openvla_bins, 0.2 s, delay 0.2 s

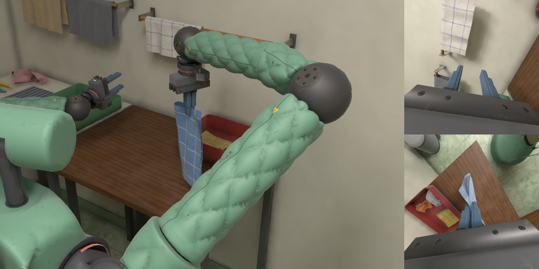R -37 -71 1373, -1 88 48, -84 26 -49, 2. L -308 -197 1707, 56 -52 64, 7 80 59, 40. Camera 903, 2 -88 -48

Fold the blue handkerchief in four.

129 123 130 128 108 117 7 129 124 132 133 130 125 93
